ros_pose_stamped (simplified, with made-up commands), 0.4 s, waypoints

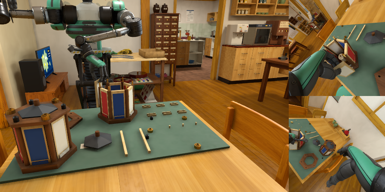R 444 -304 558, 0 1 -100, 94 35 1, 96, tips 15 -12 123, 21 106 124, 4 106 125, -13 107 122, -28 104 102. L 454 31 203, 1 -4 -100, -51 -86 3, 7, tips 16 -38 124, 21 -61 124, 4 -60 122, -10 -40 66, -21 -39 60. Base. Camera 1469 52 468, -92 21 -34, 23 97 0
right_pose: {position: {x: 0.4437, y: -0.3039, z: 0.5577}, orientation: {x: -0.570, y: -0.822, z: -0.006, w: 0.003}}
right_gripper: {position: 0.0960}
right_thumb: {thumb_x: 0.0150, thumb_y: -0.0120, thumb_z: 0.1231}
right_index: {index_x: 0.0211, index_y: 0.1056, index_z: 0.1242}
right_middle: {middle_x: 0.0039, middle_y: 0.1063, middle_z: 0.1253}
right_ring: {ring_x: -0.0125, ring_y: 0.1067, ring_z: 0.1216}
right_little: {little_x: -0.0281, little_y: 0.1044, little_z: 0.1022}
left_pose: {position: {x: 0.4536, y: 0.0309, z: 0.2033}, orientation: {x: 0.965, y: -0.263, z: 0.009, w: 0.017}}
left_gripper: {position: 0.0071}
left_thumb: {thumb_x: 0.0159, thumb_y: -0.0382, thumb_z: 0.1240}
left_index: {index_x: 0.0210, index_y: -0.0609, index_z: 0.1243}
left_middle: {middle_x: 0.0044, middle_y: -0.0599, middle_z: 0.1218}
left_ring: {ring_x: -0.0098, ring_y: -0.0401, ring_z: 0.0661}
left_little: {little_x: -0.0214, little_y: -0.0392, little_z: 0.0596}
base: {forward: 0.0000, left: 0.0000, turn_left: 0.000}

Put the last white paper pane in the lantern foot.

right_pose: {position: {x: 0.4435, y: -0.3033, z: 0.5580}, orientation: {x: -0.570, y: -0.822, z: -0.006, w: 0.003}}
left_pose: {position: {x: 0.4565, y: 0.0360, z: 0.1952}, orientation: {x: 0.966, y: -0.259, z: 0.011, w: 0.018}}
left_gripper: {position: 0.0000}
left_thumb: {thumb_x: 0.0162, thumb_y: -0.0519, thumb_z: 0.1191}
left_index: {index_x: 0.0207, index_y: -0.0547, index_z: 0.1224}
left_middle: {middle_x: 0.0046, middle_y: -0.0535, middle_z: 0.1189}
left_ring: {ring_x: -0.0098, ring_y: -0.0401, ring_z: 0.0662}
left_little: {little_x: -0.0213, little_y: -0.0392, little_z: 0.0592}
